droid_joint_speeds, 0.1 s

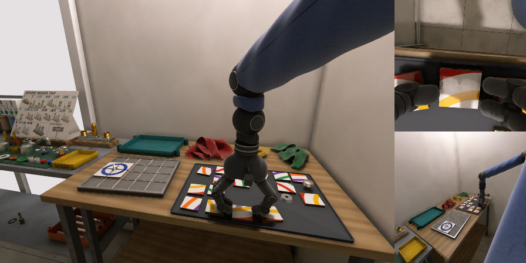R joints 112 59 -128 114 -69 3 29, 655 -428 21, 0 0 -100, -38 93 0, 51, tips 0 -37 161, 15 36 162, -15 36 163. Torso joints 633. Base. Camera 225 -571 390, 79 54 -29, 56 -83 -1

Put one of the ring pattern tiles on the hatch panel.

[-0.04, 0.00, 0.00, -0.01, 0.03, -0.03, -0.01, 0.67, 0.000, 0.000, 0.000, 0.000, 0.000, 0.000, 0.000, 0.000, 0.000, 0.000, 0.000, 0.000, 0.00]
